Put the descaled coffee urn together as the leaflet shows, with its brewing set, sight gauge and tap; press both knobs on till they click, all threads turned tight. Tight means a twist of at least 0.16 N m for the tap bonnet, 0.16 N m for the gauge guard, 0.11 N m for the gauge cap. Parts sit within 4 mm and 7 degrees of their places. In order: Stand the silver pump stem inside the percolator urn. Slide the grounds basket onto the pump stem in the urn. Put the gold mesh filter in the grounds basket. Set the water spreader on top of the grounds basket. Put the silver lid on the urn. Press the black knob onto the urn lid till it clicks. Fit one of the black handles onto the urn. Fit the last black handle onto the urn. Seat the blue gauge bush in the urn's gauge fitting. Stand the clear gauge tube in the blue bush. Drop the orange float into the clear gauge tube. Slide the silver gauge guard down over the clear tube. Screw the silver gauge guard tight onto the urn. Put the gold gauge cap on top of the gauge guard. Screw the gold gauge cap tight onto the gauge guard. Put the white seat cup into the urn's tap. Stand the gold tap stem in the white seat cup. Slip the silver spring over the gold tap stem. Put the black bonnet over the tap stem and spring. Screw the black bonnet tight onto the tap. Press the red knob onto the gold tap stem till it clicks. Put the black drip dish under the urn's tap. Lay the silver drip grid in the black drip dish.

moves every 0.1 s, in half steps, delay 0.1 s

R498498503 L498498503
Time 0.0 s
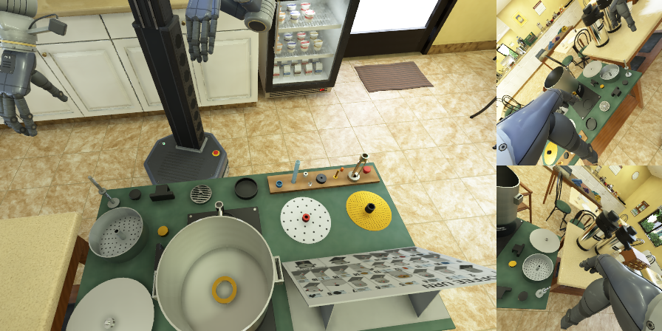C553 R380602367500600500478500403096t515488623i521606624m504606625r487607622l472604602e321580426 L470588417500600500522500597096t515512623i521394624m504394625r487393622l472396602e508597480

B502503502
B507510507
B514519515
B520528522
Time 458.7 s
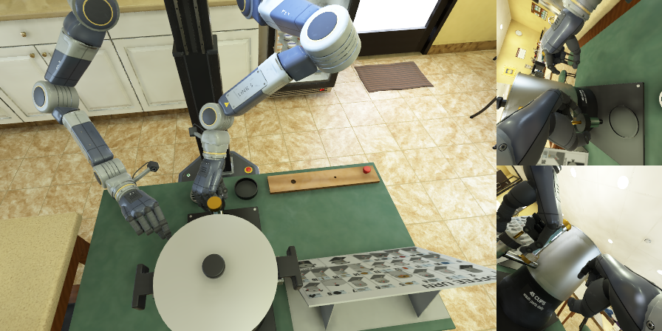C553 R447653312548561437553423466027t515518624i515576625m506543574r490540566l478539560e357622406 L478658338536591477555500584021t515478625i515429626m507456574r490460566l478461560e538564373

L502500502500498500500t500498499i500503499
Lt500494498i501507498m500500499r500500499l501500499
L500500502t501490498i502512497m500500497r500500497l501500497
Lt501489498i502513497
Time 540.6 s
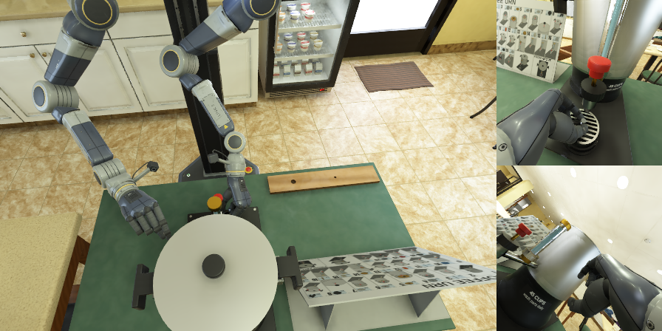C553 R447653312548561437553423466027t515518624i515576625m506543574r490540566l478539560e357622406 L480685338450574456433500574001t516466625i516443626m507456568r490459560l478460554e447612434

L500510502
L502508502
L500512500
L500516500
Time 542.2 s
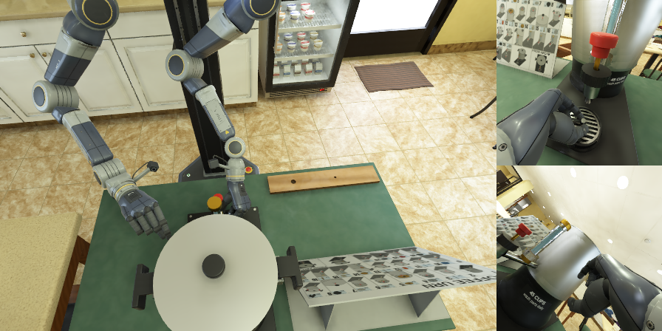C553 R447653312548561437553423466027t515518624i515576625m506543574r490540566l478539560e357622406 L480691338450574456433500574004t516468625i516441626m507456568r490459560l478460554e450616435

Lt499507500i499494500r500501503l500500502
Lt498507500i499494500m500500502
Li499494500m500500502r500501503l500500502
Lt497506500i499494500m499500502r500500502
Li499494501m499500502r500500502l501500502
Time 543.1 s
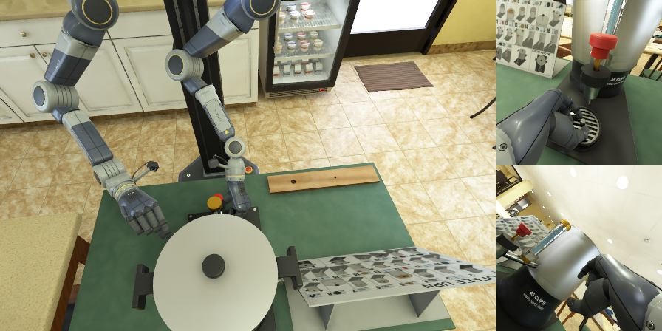C553 R447653313548561437553423466027t515518624i515576625m506543574r490540566l478539560e357622406 L479691338450574456433500574007t516469623i516438625m506456573r490460565l479461559e450616435

L502496500m500500497r500500497
L502490502t499506502i498494502m500500502r500500502l500500502
L502482502t499508502i498493502m500501503r500500502
L500476502i499495501r500500502l500500502
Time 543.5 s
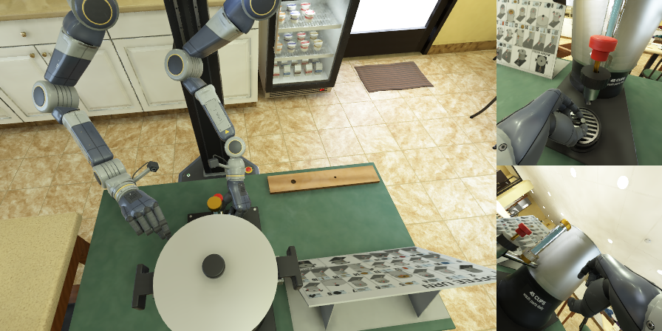C553 R447653312548561437553423466027t515518624i515576625m506543574r490540566l478539560e357622406 L480689338450574456433500574009t515470624i515435626m506457573r490460565l479461558e449615435

L500478502t500502500m500500502r500499501l500500501
L504488502
hold
hold
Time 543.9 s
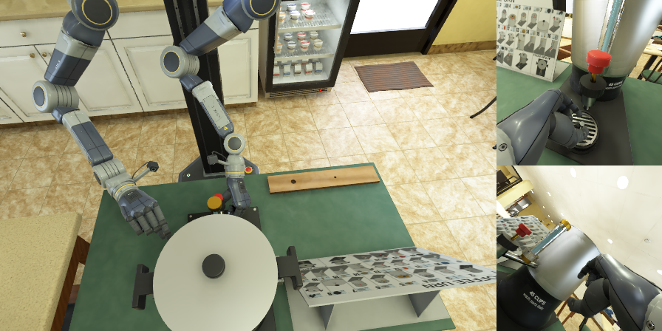C553 R447653312548561437553423466027t515518624i515576625m506543574r490540566l478539560e357622406 L480687338450574456433500574012t515472624i515434625m506457574r490460566l478461559e447613434

L515488512
L530476521
L545472531
L556474538
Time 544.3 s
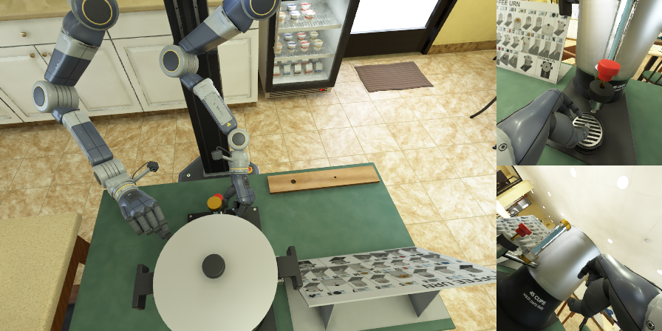C553 R447653312548561437553423466027t515518624i515576625m506543574r490540566l478539560e357622406 L485683342450574455433500574012t515472624i515434625m506457574r490460566l478461559e447612435

L570474546
L579474553
L581476555
L581476555
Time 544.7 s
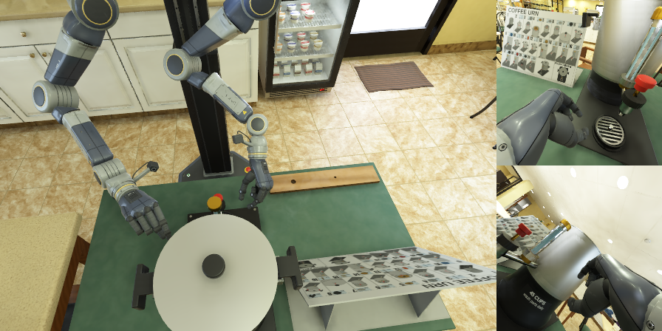C553 R447653312548561437553423466027t515518624i515576625m506543574r490540566l478539560e357622406 L499678351450575455433500574012t515472624i515434625m506457574r490460566l478461559e448615435

L573478550
L564482543e537538516
L551486534e537538528
L538488524e528526519
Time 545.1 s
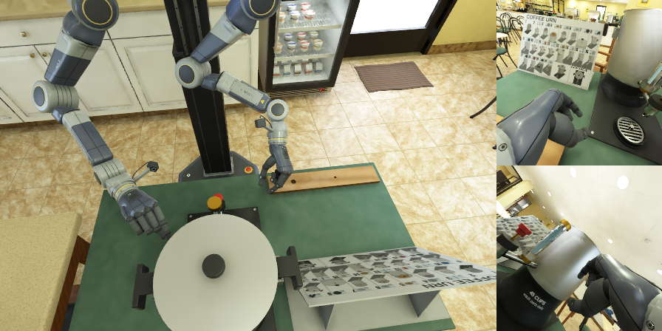C553 R447653312548561437553423466027t515518624i515576625m506543574r490540566l478539560e357622406 L515673362450574456433500574012t515472624i515434625m506457574r490460566l478461559e457624439

L523492514
L513496509
hold
hold
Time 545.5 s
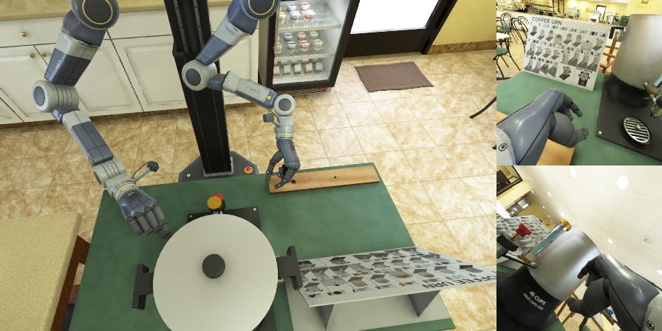C553 R447653312548561437553423466027t515518624i515576625m506543574r490540566l478539560e357622406 L519672364450574456433500574012t515472624i515434625m506457574r490460566l478461559e459626440

hold
L496502500i500499500
L492502497
L483504490500498500500
L472508483500496500500
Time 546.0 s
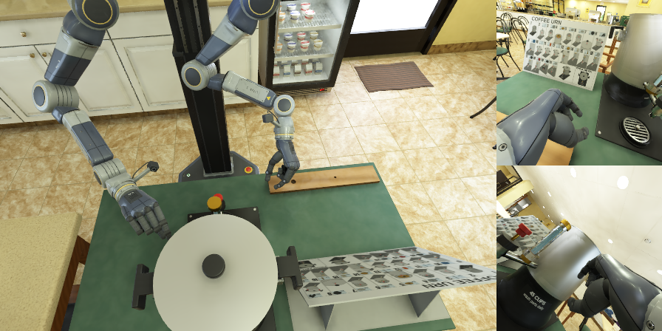C553 R447653312548561437553423466027t515518624i515576625m506543574r490540566l478539560e357622406 L518672363450574455433500574012t515472624i515434625m506457574r490460566l478461559e458625440

L458512475500496500500
L449514468500494500500
L438518461500492500500
L430520456498492500500
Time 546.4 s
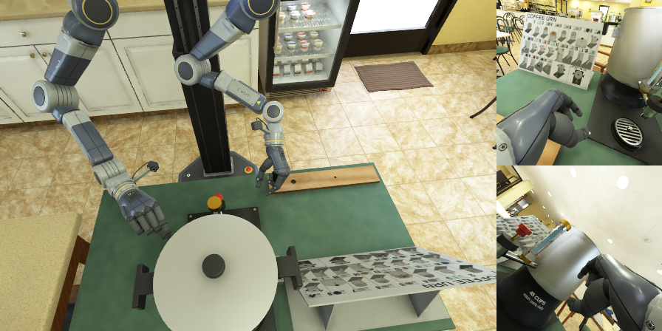C553 R447653312548561437553423466027t515518624i515576625m506543574r490540566l478539560e357622406 L509675357452574454431499572012t515472624i515434625m506457574r490460566l478461559e453620440

L426520454498492500500
L424522456500490500500
L430520458500490498500
L440518461500492500500
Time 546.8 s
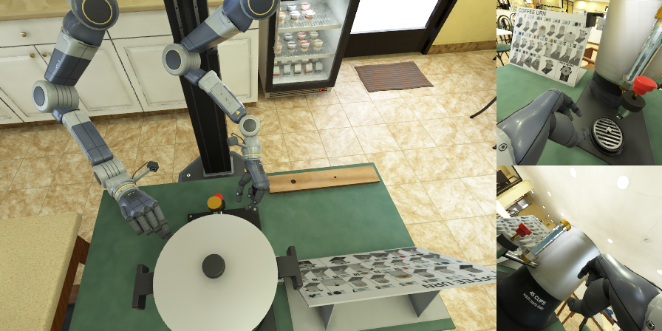C553 R447653312548561437553423466027t515518624i515576625m506543574r490540566l478539560e357622406 L493680347455574451426500567012t515472624i515434625m506457574r490460566l478461559e446612439

L451516469500494500500
L462516478500496500500
L475512487
L487508493498498500500
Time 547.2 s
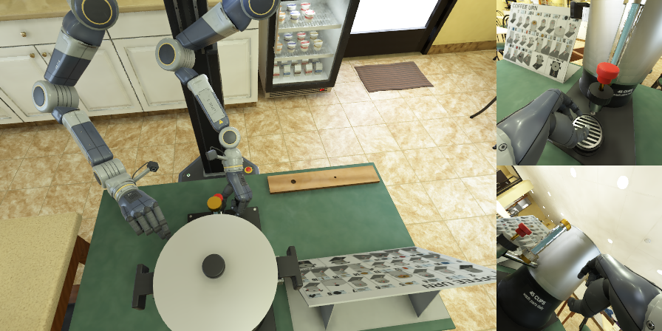C553 R447653312548561437553423466027t515518624i515576625m506543574r490540566l478539560e357622406 L481684339457574449423500564012t515472624i515434625m506457574r490460566l478461559e444609437

L494508497
L498506500
hold
hold
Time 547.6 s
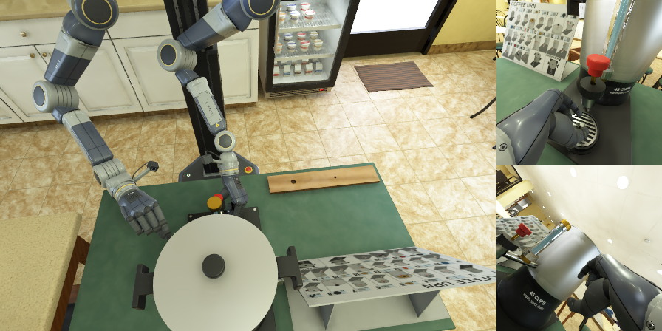C553 R447653312548561437553423466027t515518624i515576625m506543574r490540566l478539560e357622406 L479686338458574448422500563012t515472624i515434625m506457574r490460566l478461559e445610438

hold
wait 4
L502510500
L502522500
L502524502
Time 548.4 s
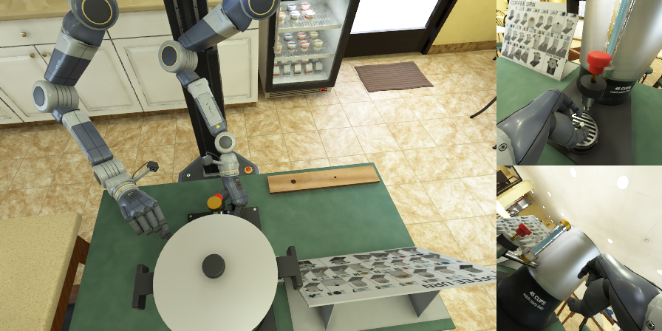C553 R447653312548561437553423466027t515518624i515576625m506543574r490540566l478539560e357622406 L480688338458574448423500563012t515472624i515434625m506457574r490460566l478461559e446612438

L502522502502500500500
L502514502
Lt500501500
hold
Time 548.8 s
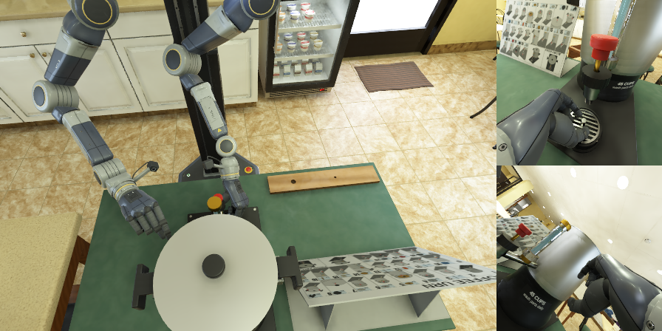C553 R447653313548561437553423466027t515518624i515576625m506543574r490540566l478539560e357622406 L480691338458575449423500563012t516472624i515434625m506457574r490460566l478461559e448614438

Lt498497500i500504500
Lt498496500
Li500505500
Lt498496500i500505500
Lt498496500i500505500
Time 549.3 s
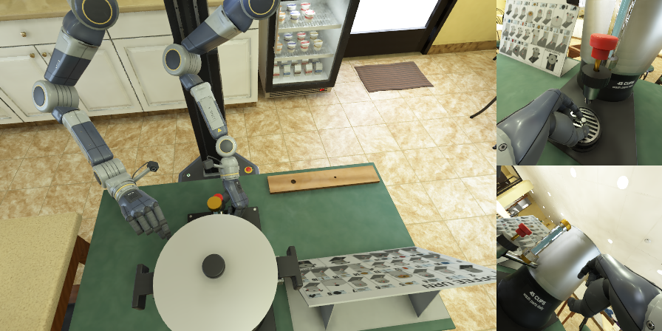C553 R447653313548561437553423466027t515518624i515576625m506543574r490540566l478539560e357622406 L479691338457575449423499563007t517470624i515438625m506457574r490460566l478461559e448614438

Lt499496500i500505500
Lt500501500i501505500
Lt500497499i501504499
Lt500492498i501507497m500500497r500500498l501500498
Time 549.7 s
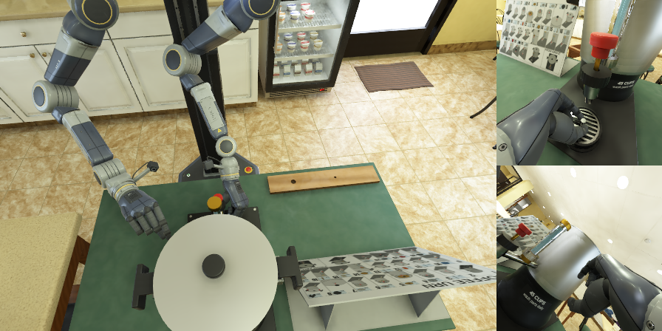C553 R447653312548561437553423466027t515518624i515576625m506543574r490540566l478539560e357622406 L480691338458575449423500563003t515467625i516442626m506457574r490460566l478461559e448614438

Lt500489497i501507497r500500497
Lt500491497i501508497m500500497r500500497l501500497
Lt500494498i501506498m500500497r500500497
Lt500496499i501504499m500500497r500500497l500500498
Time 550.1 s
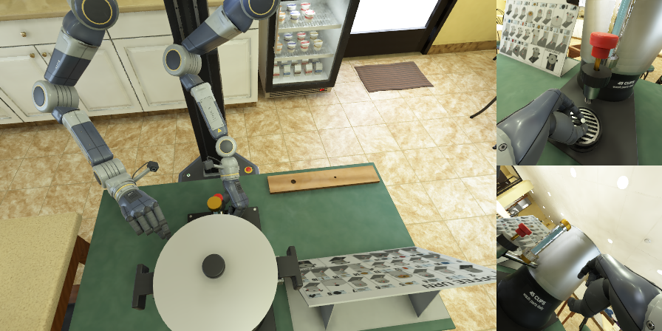C553 R447653312548561437553423466027t515518624i515576625m506543574r490540566l478539560e357622406 L480691338458575449423500563001t515466624i516442625m506457571r490460563l479461557e448614438

Lm500500497l500499498
Lr500499498
hold
L502498500500506502500
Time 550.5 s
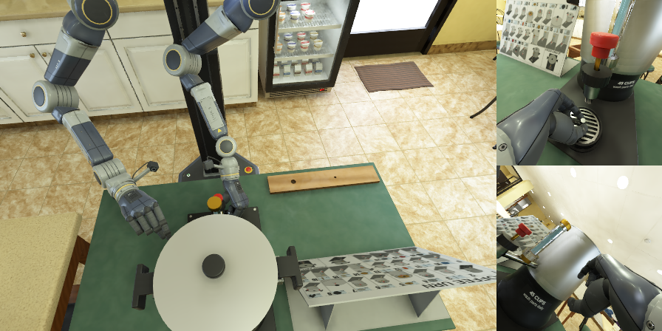C553 R447653312548561437553423466027t515518624i515576625m506543574r490540566l478539560e357622406 L480691338458575449423500563002t515466624i516442626m506456568r490459560l479460554e448614439

L502498500500512502500
L504500500498514500500
L502498500498514500500
L502498500500514500500
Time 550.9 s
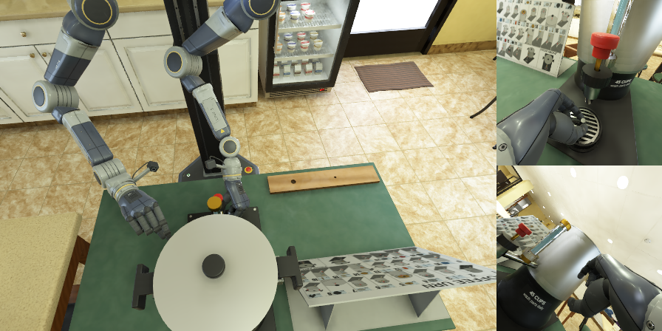C553 R447653312548561437553423466027t515518624i515576625m506543574r490540566l478539560e357622406 L480691338454574451427500569002t515466624i516442626m506456568r490459560l479460554e449615438

L504500500500512500500
L502500502
L500498502500502500500
hold
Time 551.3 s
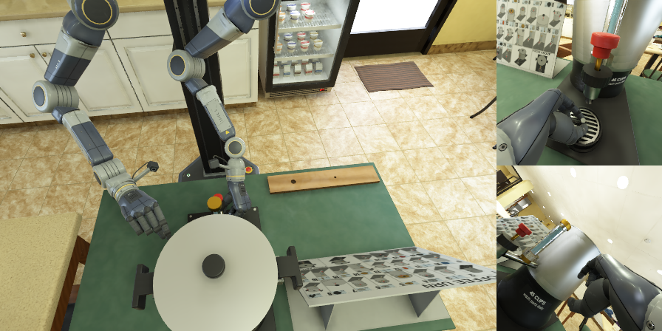C553 R447653312548561437553423466027t515518624i515576625m506543574r490540566l478539560e357622406 L480691338450574455433500574002t515466624i516442626m506456568r490459560l479460554e451617437

hold
hold
hold
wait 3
L502500502500506500500
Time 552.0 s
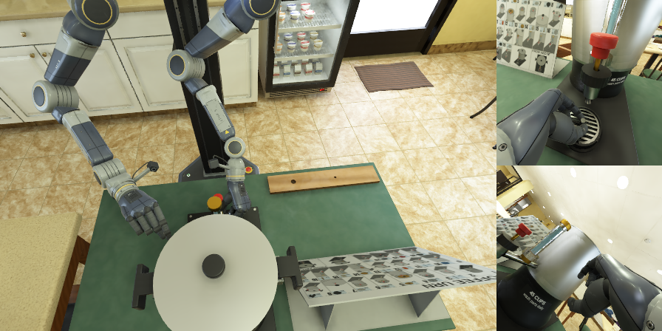C553 R447653312548561437553423466027t515518624i515576625m506543574r490540566l478539560e357622406 L480691338450574456433500574002t515466624i516442626m506456568r490459560l479460554e450617436

L504500500500512500500
L504498500500514500500
L504498500500512500500t501497499i500503499
L504498500500508500500t500499500i500501500
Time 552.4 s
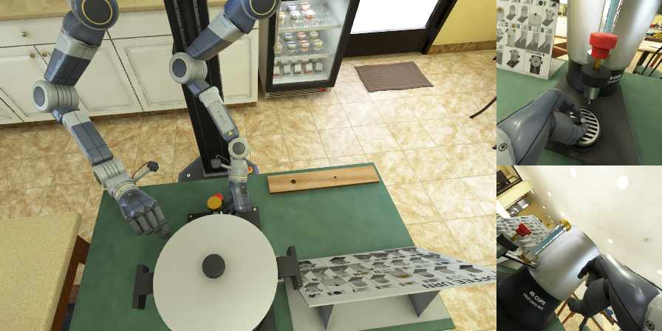C553 R447653312548561437553423466027t515518624i515576625m506543574r490540566l478539560e357622406 L480691338447575460440500580002t515466624i516442626m506456568r490459560l479460554e452619436

L502500502t500501500i500499500
Lt500502500i500498500
Lt500503500i500496500
Lt500505500i500495500
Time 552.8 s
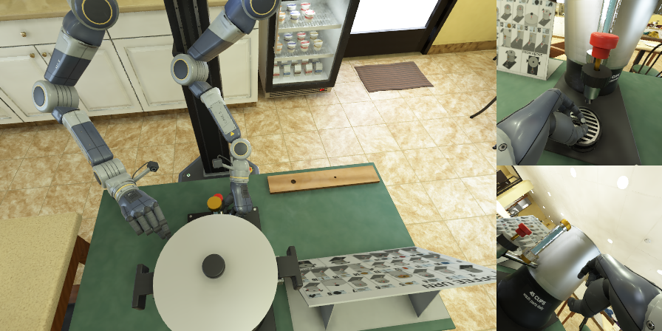C553 R447653312548561437553423466027t515518624i515576625m506543574r490540566l478539560e357622406 L480691338446575461442500581004t516468624i516440626m506456568r490459560l479460554e453619435

Lt499510500i499491500m500500502r500500502l500500502
Lt499510500r500502503l500500503
Lt499510500i499492500m500500502r500502503
Lt498509500i498492500m500500502r500501503
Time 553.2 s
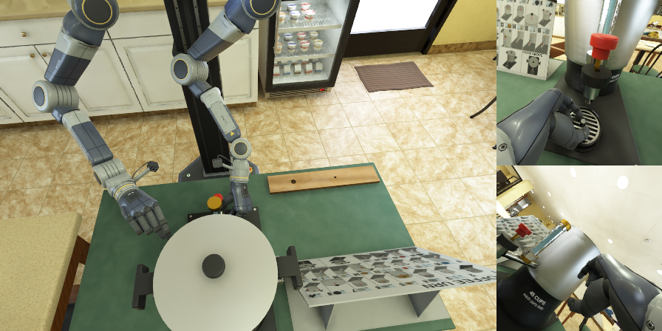C553 R447653313548561437553423466027t515518624i515576625m506543574r490540566l478539560e357622406 L480691338446575461442500581015t516476624i516435625m507456570r491461563l479460557e453619435

Li498493500m500500502l500500502
Lt499497500i498495500m500500502
Lt500495500i500500501m500500503r500499501l500501502
Lt500490499i501506499m500500499r500499499l500501499
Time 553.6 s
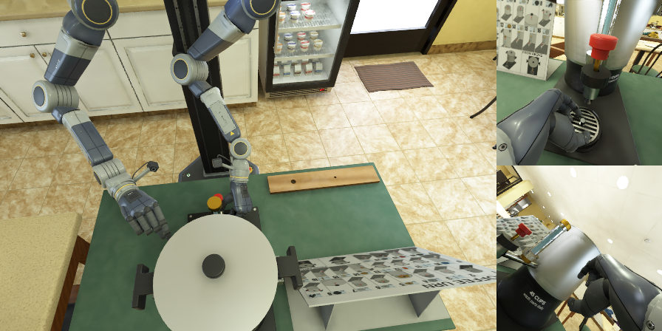C553 R447653312548561437553423466027t515518624i515576625m506543574r490540566l478539560e357622406 L480691338446575461442500581018t515477624i515431625m507457573r491460565l478460559e453619435

Lt501491499i501507499m500500497r500500497l501500498
L502500502t500494499i500505499
L502494500i500502500m500500497r500500497l501499498
L502488500m500500497r500500497l500500498
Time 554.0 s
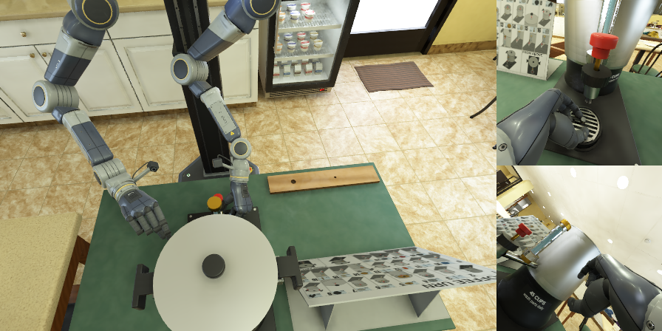C553 R447653313548561437553423466027t515518624i515576625m506543574r490540566l478539560e357622406 L480691338446575462442500581010t515472624i516437624m507457570r491460562l479460557e453619435

L502478500t500503501i499494501m500501504r499499504l500500502
L502474502m500501504r499499504l500500502
L502480504l500500502
L505486507m499499502r500500502l500501501
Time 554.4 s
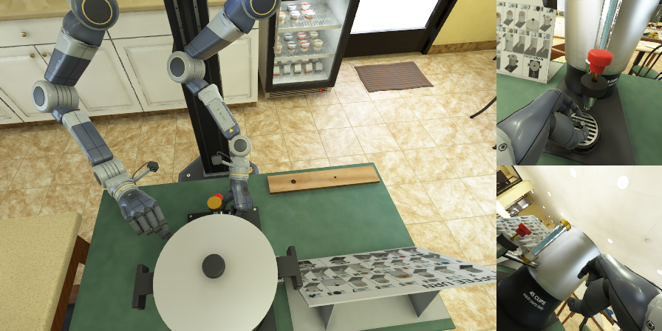C553 R447653312548561437553423466027t515518624i515576625m506543574r490540566l478539560e357622406 L480686338446575461442500581015t515474624i515432625m507458572r490459565l479460558e450617435

L517486512
L528482519l500501501
L541478529
L555474536m500500501
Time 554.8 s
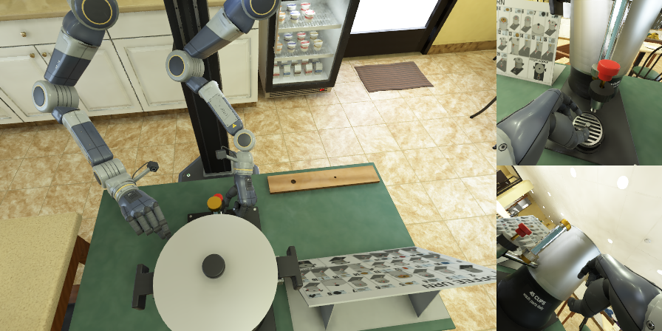C553 R447653312548561437553423466027t515518624i515576625m506543574r490540566l478539560e357622406 L486683342446575461441500581016t515475624i515431625m506457573r490460566l478461559e450617435

L568474545
L577476552
L583476555
L581476555e535536510
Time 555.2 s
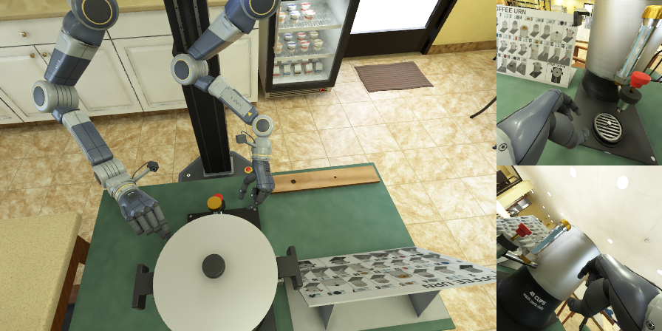C553 R447653312548561437553423466027t515518624i515576625m506543574r490540566l478539560e357622406 L502677352446575461441500581016t515475624i515431625m506457574r490460566l478461559e454621437

L573478550500500502500e544542525
L564482543e544538523
L549486533
L536490524
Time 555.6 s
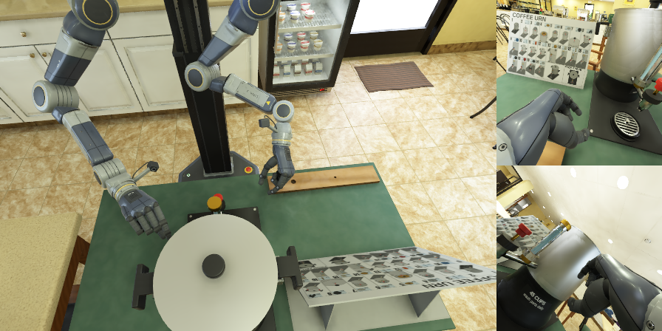C553 R447653313548561437553423466027t515518624i515576625m506543574r490540566l478539560e357622406 L515673362446574461441499581016t515475624i515431625m506457574r490460566l478461559e463628441

L525494515
L513496509
L507498507
hold
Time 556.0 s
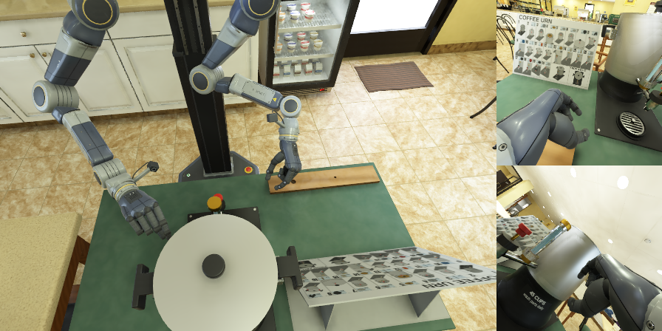C553 R447653312548561437553423466027t515518624i515576625m506543574r490540566l478539560e357622406 L519672364445574461441499581016t515475624i515431625m506457574r490460566l478461559e465630440

hold
hold
hold
hold
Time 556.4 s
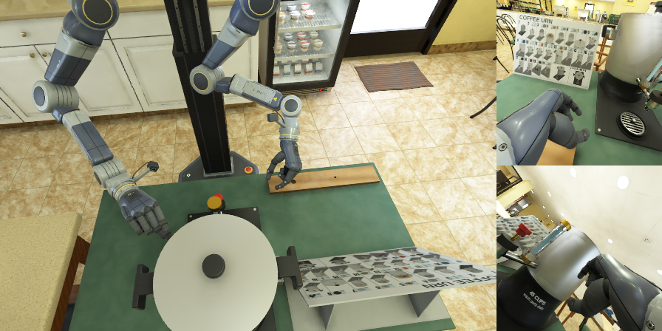C553 R447653312548561437553423466027t515518624i515576625m506543574r490540566l478539560e357622406 L519672364446574461441499581016t515475624i515431625m506457574r490460566l478461559e465630440

hold
hold
hold
hold
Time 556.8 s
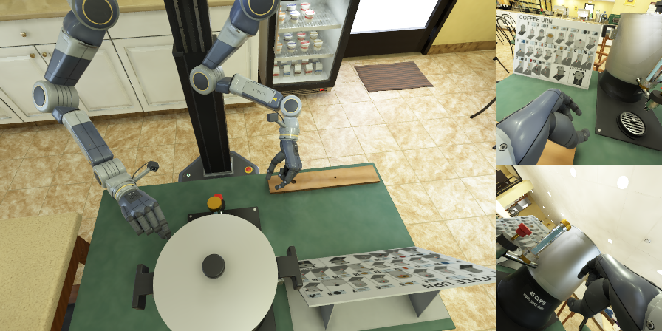C553 R447653312548561437553423466027t515518624i515576625m506543574r490540566l478539560e357622406 L519672364446574461441499581016t515475624i515431625m506457574r490460566l478461559e465630440

done
